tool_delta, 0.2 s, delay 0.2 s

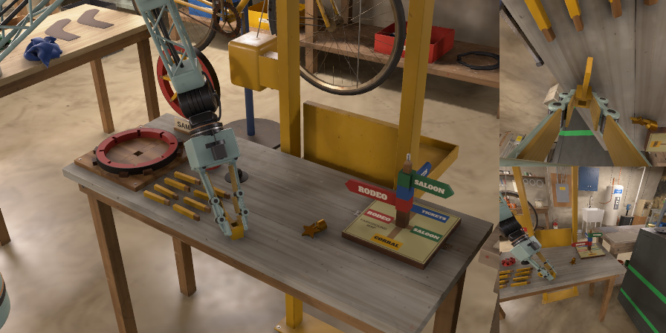R -91 935 1256, 24 82 -51, 90 1 43, 31. Base. Camera 970, -3 52 85, 100 5 0

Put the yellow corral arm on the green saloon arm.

R454527459498503493489
